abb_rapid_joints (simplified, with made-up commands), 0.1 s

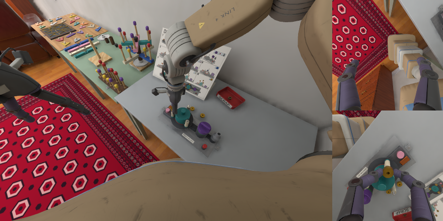R joints 118 -4 -130 98 -46 22 -164, 354 -108 124, 1 0 -100, 100 -9 1, 18, tips 0 -17 146, 0 18 146. L joints 151 40 -122 131 -67 41 -93, 265 242 307, 0 0 -100, 0 -100 0, 126, tips 0 75 146, 0 -74 147. Torso joints 568. Base. Camera 68 -39 566, 53 -6 -84, -15 -99 -2
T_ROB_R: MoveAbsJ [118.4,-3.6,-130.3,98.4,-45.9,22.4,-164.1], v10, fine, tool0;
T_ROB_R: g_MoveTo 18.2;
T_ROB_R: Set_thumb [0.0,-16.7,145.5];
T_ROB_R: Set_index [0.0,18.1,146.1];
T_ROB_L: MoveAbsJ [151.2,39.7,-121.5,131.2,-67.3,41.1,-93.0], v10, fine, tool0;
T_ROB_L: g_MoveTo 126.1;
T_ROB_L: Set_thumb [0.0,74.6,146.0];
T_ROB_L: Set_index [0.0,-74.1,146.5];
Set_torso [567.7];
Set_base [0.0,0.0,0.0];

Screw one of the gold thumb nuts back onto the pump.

T_ROB_R: MoveAbsJ [117.4,-3.9,-130.6,98.0,-45.7,21.7,-164.2], v40, fine, tool0;
T_ROB_R: g_MoveTo 3.6;
T_ROB_R: Set_thumb [0.0,-1.4,138.5];
T_ROB_R: Set_index [0.0,-5.8,136.1];
T_ROB_L: MoveAbsJ [151.2,39.7,-121.6,131.2,-67.4,41.0,-93.1], v10, fine, tool0;
Set_base [0.1,0.1,0.0];
